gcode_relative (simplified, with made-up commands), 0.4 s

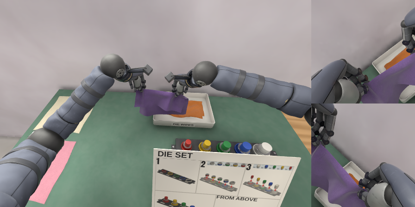R 579 -95 222, 1 11 -99, 98 18 3, 0, tips 15 45 122, 23 55 126, 4 52 124, -13 49 122, -27 50 109. L 592 66 236, -1 -14 -99, -98 20 -2, 0, tips 16 -49 121, 25 -57 126, 4 -55 124, -11 -47 120, -27 -52 110. Base. Head 0 48. Camera 129 0 662, 67 0 -74, 0 -100 0

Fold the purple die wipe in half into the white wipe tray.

T1 G91 G1 X-3.5 Y-46.5 Z-4.4 A0.0 B0.0 C-0.3 S0.0
T2 G91 G1 X-3.3 Y-46.8 Z-2.0
